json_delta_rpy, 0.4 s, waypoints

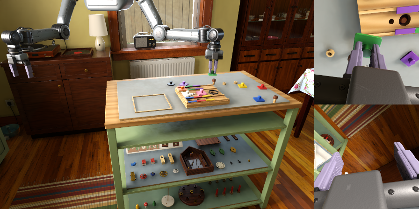R 596 -277 145, 0 0 -100, 0 -100 0, 94. L 227 765 135, 7 2 -100, 18 -98 -1, 18. Base. Camera 1509 786 542, -86 -25 -45, -27 96 -1

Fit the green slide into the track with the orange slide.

{"right": {"position": {"x": -0.1, "y": -0.2, "z": 0.1}}, "left": {"position": {"x": 38.3, "y": -26.0, "z": -42.1}, "rotation": {"roll": 0.0, "pitch": -2.7, "yaw": 16.0}, "grip": 0.15}}
